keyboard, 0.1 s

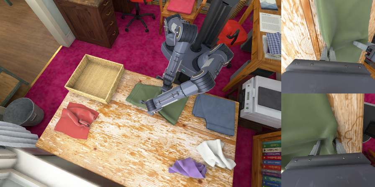R 162 1063 492, -4 100 -6, 50 7 86, 47. L 67 1009 328, 13 97 23, 49 -26 83, 5. Base. Camera 1837, -4 91 41, 100 4 0

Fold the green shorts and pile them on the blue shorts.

R> s1 x5 L> x1
